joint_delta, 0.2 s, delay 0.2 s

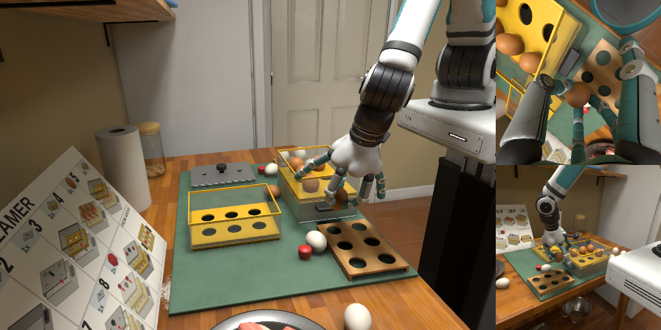R joints -34 24 119 -28 45 -14, 466 174 125, 12 -32 -94, 36 90 -26, 35, tips 0 -26 146, 92 -30 144, 15 20 147, -15 21 147, -93 -30 144. Torso joints 773. Base. Camera 751 756 459, -14 -91 -38, -99 16 -4

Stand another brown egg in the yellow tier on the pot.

R553364565518550414485t500511495i498501501m495491495r505493496l501500500 B500500500
